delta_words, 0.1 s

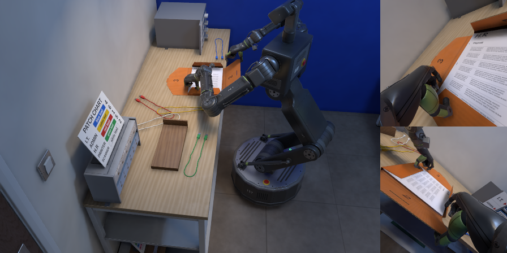R 238 1268 1947, -21 98 -1, -98 -21 -1, 45, tips 14 4 117, 15 85 118, 6 44 74, -10 40 66, -22 39 59. L -36 1337 1769, -5 100 8, 79 9 -61, 28, tips 16 -17 107, 16 -76 108, 6 -44 74, -10 -41 66, -22 -39 60. Base. Camera 1351, -2 69 72, 100 4 0

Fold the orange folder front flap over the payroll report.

R left 32 up 22 away 11 cw 4 tipright 7 close 1t498501505i500503505m500500500r500500500l500500500 L right 1 down 9 near 1 tipaway 0 open 2t502501500i500500500m500500501r500500500l500501500 B500500500
